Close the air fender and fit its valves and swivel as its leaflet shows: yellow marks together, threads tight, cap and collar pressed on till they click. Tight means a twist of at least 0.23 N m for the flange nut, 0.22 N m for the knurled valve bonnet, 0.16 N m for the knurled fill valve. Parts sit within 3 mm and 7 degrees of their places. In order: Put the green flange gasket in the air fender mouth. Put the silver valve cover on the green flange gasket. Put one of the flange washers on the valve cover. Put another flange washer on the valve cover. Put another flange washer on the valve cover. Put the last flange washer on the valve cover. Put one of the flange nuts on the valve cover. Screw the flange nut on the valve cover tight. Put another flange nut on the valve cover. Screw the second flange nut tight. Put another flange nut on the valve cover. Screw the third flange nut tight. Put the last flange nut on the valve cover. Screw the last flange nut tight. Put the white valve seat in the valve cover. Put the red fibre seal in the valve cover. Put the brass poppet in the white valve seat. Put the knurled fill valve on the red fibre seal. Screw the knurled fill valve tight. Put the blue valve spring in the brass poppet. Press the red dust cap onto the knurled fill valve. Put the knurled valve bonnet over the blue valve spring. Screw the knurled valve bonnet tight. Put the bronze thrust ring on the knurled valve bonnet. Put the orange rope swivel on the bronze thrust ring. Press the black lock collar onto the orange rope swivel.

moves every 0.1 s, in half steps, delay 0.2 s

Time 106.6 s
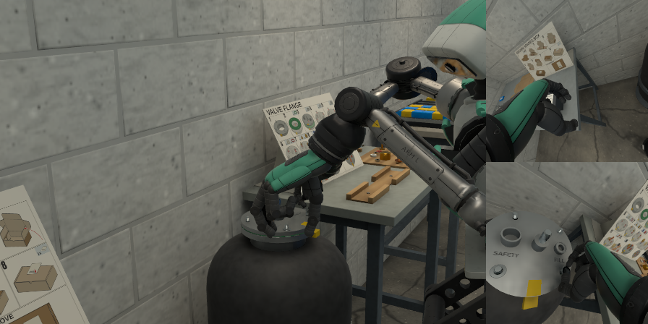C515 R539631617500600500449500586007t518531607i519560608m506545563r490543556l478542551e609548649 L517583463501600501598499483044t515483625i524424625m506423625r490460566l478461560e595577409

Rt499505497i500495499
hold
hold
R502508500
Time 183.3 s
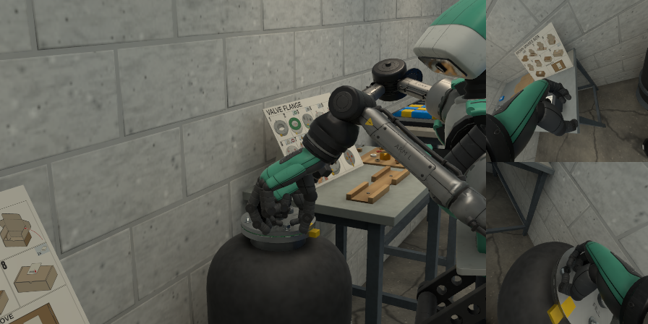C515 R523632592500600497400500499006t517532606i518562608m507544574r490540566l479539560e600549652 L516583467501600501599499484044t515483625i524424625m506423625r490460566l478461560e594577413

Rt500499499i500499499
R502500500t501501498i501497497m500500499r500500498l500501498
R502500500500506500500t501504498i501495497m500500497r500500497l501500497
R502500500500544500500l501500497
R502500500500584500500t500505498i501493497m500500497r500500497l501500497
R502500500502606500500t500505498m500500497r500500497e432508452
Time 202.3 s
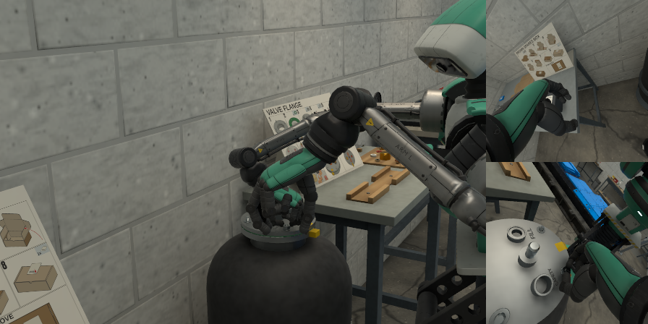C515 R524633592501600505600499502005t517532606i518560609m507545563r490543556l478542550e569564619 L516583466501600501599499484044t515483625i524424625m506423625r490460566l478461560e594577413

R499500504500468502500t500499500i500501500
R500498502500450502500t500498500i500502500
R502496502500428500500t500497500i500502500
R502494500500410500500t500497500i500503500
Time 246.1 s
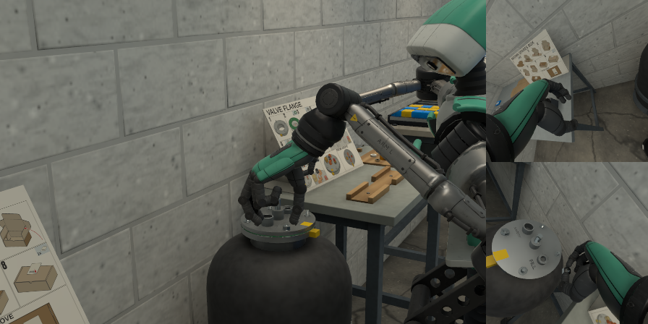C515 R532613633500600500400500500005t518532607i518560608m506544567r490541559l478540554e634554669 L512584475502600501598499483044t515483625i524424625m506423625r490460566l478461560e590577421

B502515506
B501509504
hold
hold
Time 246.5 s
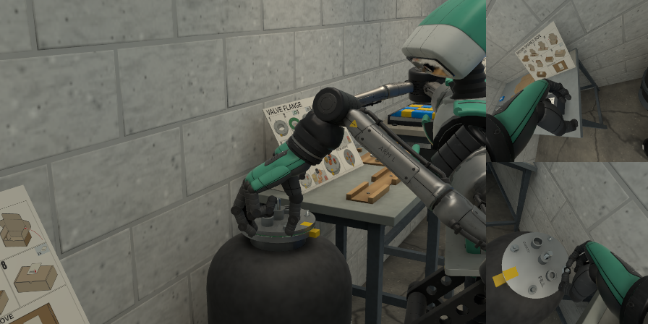C515 R526613623500600500400500497005t518532607i518560608m506544567r490541559l478540554e627554661 L510583464501600501599499485044t515483625i524424625m506423625r490460566l478461560e589577412

hold
hold
hold
R484500511
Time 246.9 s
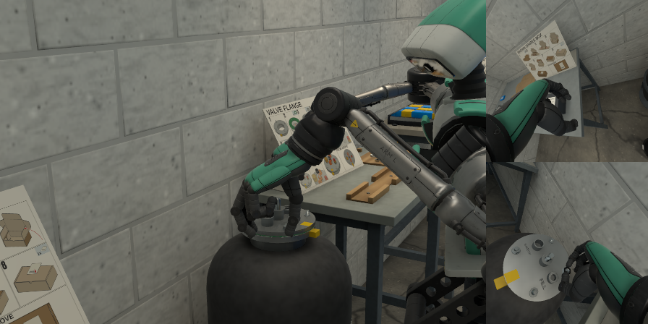C515 R526613622499600499400499497005t518532607i518560608m506544567r490541559l478540554e626554661 L510583464501600501599499485044t515483625i524424625m506423625r490460566l478461560e589577411

R468502526500502500500
R453506540
R446512544502502500500t499501498
R456534536t499502498
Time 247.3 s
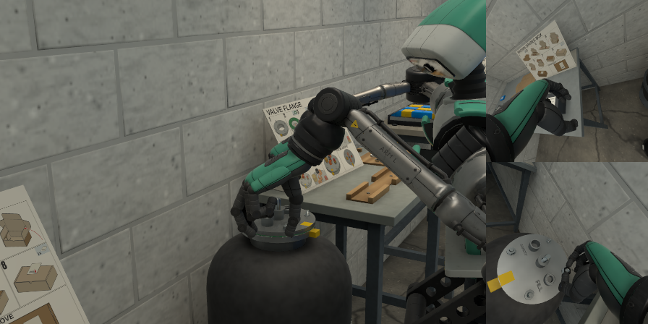C515 R523613625500600499400500497005t518532607i518560608m506544567r490541559l478540554e624553660 L510583463501600501599499485044t515483625i524424625m506423625r490460566l478461560e589577411

R473554521i500496498m500500499r500501499
R490560508t500503498m500501498l500501499
R498550502i501495497r500501498l501501498
R502534500m500501498r500501498e490500498
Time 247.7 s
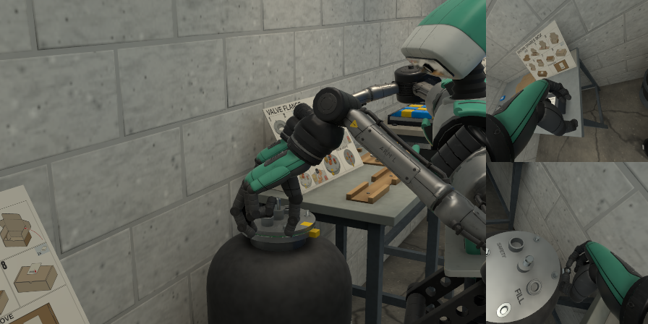C515 R514620632500600500400500498005t517532606i518560608m506544567r490541559l478540554e617554660 L510583464501600501599499485044t515483625i524424625m506423625r490460566l478461560e588577411

R502520500t500501499i501497498m500500499e498500500
R500508500m500499501r500500501l500500501e498500500
R502508498
Rr500499502
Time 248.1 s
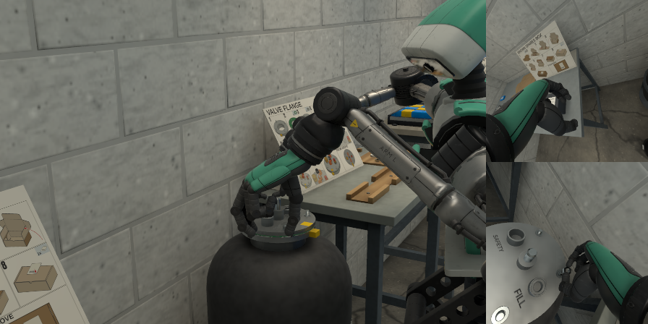C515 R514627633499600500400499498005t518532606i518560608m506545564r490543557l479541552e615555659 L510583464501600501599499485044t515483625i524424625m506423625r490460566l478461560e589577411

R500502500
hold
hold
hold
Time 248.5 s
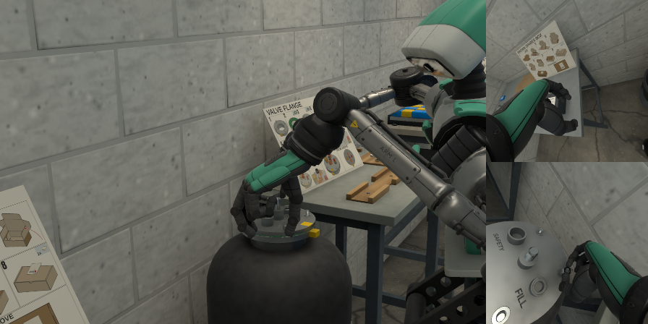C515 R514629632500600500400500498005t518532606i518560608m506544566r490542559l478541553e615555659 L510583464501600501599499485044t515483625i524424625m506423625r490460566l478461560e589577411

hold
hold
R500498498
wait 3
R502506502
R504512503500502500500
R504516503
R502512500
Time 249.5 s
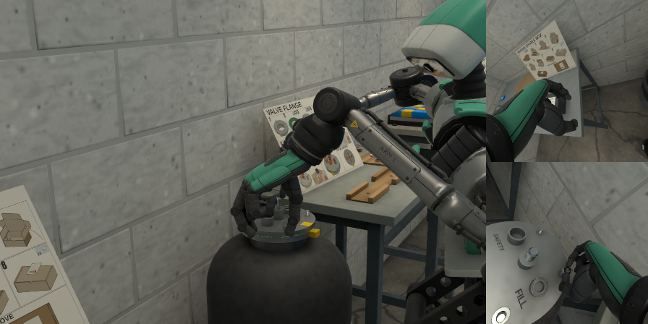C515 R514629632499600500400499498005t518532606i518560608m506544566r490542559l478541553e615555659 L510583464501600501599499485044t515483625i524424625m506423625r490460566l478461560e589577411

R500508500
hold
R502504500t500502499i500495499m500500501
Rt500503499m500501500r500500499
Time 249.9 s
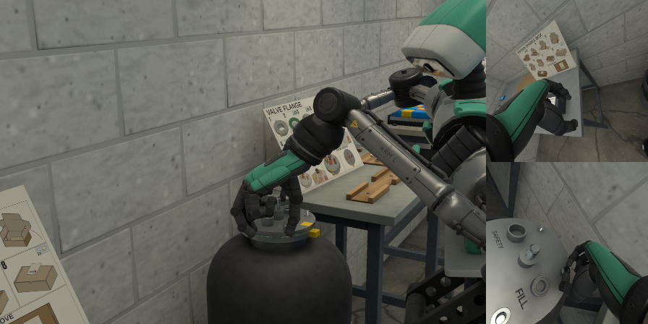C515 R514631633499600500400499499005t518533606i518560608m506544566r490542559l478541553e614556659 L510583464501600501599499485044t515483625i524424625m506423625r490460566l478461560e589577411

R502504500500506500500t500504498i501493498m500501499r500501498l500500499
R504504501498534498500i501493497m500501498e500520502
R504502501498568498500t501505498m500500498r499501498l500501498e488528500
R504502501500592498500i501492497m500500498
R502502498502604500500
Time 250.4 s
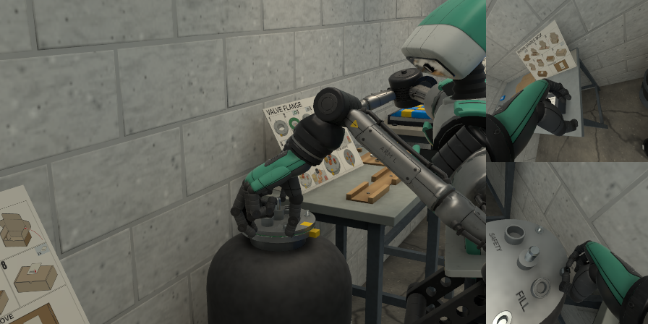C515 R514631632499600500400499508005t517533606i518560608m506545565r490542558l478541552e614557660 L510583464501600501599499485044t515483625i524424625m506423625r490460566l478461560e588578411

R502502498502612500500
R502502498502614500500
R502502498502614498500e405500453
R502502498500614498500
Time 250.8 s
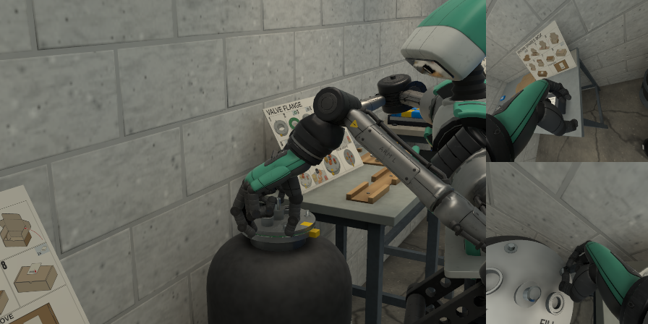C515 R514631633499600500429500571005t518533606i518560608m506545563r490543557l478542551e604560657 L510583464501600501599499485044t515483625i524424625m506423625r490460566l478461560e588578411

R502502498500614498500
R502502498502614498500e426516442
R502504498502614498500e431498439
R502504498500614498500e437480437
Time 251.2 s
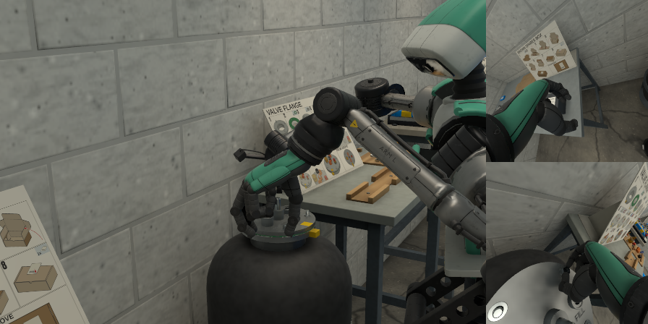C515 R514631633499600500502500600005t518532607i518560608m506545563r489543556l478542551e586561647 L510583464501600501599499485044t515483625i524424625m506423625r490460566l478461560e588577411

R500502500500612498500e447484438
R500502500500612498500e456500444
R500502500502614500500
R500502500502614500500
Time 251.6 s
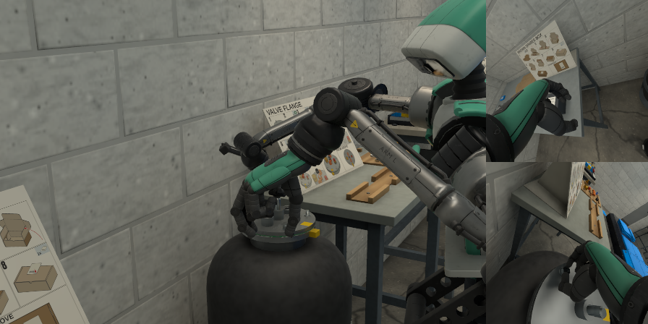C515 R514631632500600500574500568005t518532607i518560608m506545563r489543556l478542551e573559635 L510583464501600501599499485044t515483625i524424625m506423625r490460566l478461560e588577411

R500502500500612500500
R500502502500612500500
R500502502500612502500
R500502502500614502500t500506496r500500499
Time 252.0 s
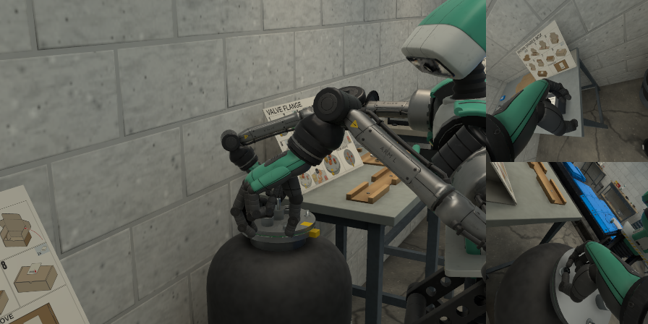C515 R514631632501600501600499494005t518532607i518560608m506545563r489543556l478542551e568565628 L510583464501600501599499485044t515483625i524424625m506423625r490460566l478461560e589577411

R500502502500614500500e551498563
R502502502500614500500
R501502504500612500500
R501502504500612502500
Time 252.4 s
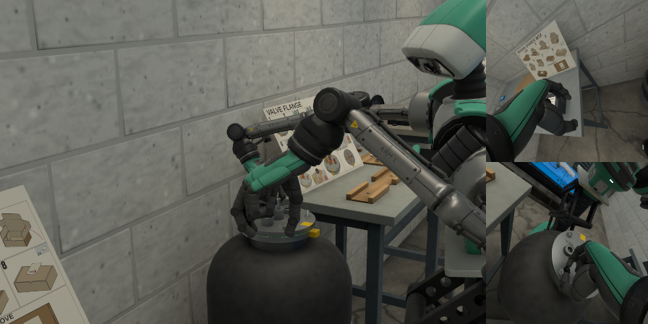C515 R514631632501600501565500424005t518532607i518560608m506545563r490543556l478542551e574567636 L510583464501600501599499485044t515483625i524424625m506423625r490460566l478461560e589577411

R501502504500614502500
R501502504500614502500
R502502502500590502500
R502500502500546502500
